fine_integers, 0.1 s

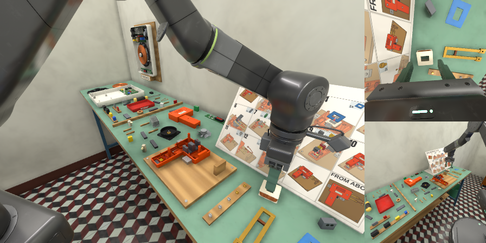R 416 -557 65, 0 0 -100, -95 32 0, 62. Base. Camera 49 -453 402, 83 31 -47, 33 -94 -5
41572,-55727,6477,-18319,25501,-27,6161,0,0,0

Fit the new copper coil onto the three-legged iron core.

41632,-55662,5658,-18390,25452,-22,6161,2,-1,1
